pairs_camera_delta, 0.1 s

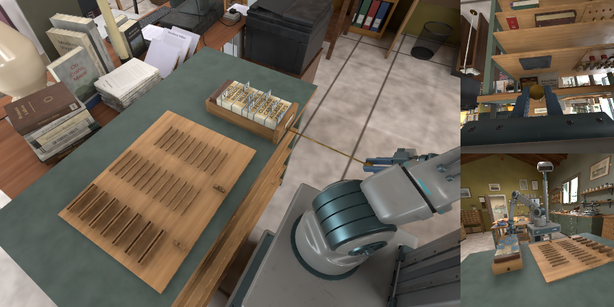R 454 38 805, -66 0 75, -55 68 -49, 25. Base. Camera 697, -2 -59 -81

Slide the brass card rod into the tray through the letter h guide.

position x=-28 y=-15 z=+12 rotation rx=+3.0 ry=-3.3 rz=+2.3 grip=-3 | base forward=+0 left=+0 turn_left=+0.0
